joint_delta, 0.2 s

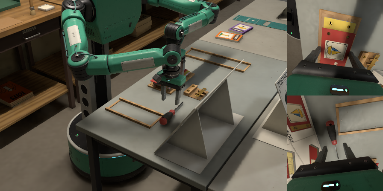R joints 73 35 -66 80 -105 100 120, 690 -241 84, -1 2 -100, -98 -18 0, 54. L joints 79 21 -86 107 79 -93 3, 503 7 55, 1 0 -100, 99 13 1, 94. Torso joints 579. Base. Camera 1470 -1241 897, -58 62 -53, 73 68 0

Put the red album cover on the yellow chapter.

L499511500508499501498496 B500500500
